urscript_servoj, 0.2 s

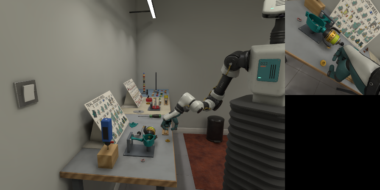R joints -15 27 122 -4 -82 56, 348 -388 863, 0 0 -100, 73 -68 0, 6, tips 17 31 105, 18 61 106, 6 44 73, -10 40 65, -21 39 59. Torso joints 390. Base. Camera 1040 279 1300, -58 -79 -21, -80 60 -2
servoj([-0.2697, 0.4776, 2.1257, -0.0731, -1.4243, 0.9836])
rq_move(238)
set_thumb([0.017, 0.031, 0.105])
set_index([0.018, 0.061, 0.106])
set_middle([0.006, 0.044, 0.073])
set_ring([-0.010, 0.040, 0.065])
set_little([-0.021, 0.039, 0.059])
set_torso([0.390])
set_base([0.000, 0.000, 0.0000])

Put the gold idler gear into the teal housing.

servoj([-0.2679, 0.4591, 2.1065, -0.1008, -1.4145, 0.9912])
rq_move(225)
set_thumb([0.017, 0.029, 0.106])
set_index([0.018, 0.066, 0.108])
set_middle([0.006, 0.043, 0.074])
set_ring([-0.010, 0.040, 0.066])
set_little([-0.021, 0.039, 0.060])
set_base([0.000, 0.000, -0.0001])
